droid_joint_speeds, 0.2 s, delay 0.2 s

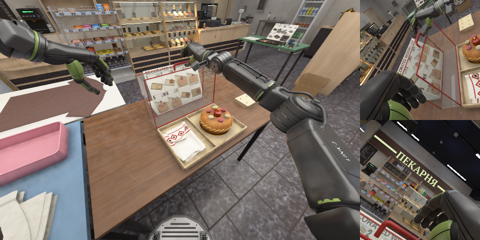R joints 88 21 -75 59 68 -15 13, 760 -24 366, 64 42 -64, 53 36 77, 30, tips 15 24 124, 21 69 125, 4 69 125, -13 70 122, -28 72 109. L joints 95 66 -53 114 93 -82 21, 443 242 393, 15 -9 -98, -85 49 -18, 30, tips 15 -24 124, 21 -69 125, 4 -69 125, -13 -70 122, -28 -71 109. Torso joints 445. Base. Camera 106 2 578, 71 0 -70, 0 -100 0

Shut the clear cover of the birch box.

[0.01, -0.19, -0.15, -0.36, 0.57, 0.19, -0.53, 0.69, 0.000, 0.000, 0.000, 0.000, 0.000, 0.000, 0.000, 0.000, 0.000, 0.000, 0.000, 0.000, 0.000, 0.000, 0.000, 0.00, 0.00, 0.00, 0.00, 0.00, 0.00, 0.00, 0.69, 0.000, 0.000, 0.000, 0.000, 0.000, 0.000, 0.000, 0.000, 0.000, 0.000, 0.000, 0.000, 0.000, 0.000, 0.000, 0.000, 0.000, 0.000, 0.00]
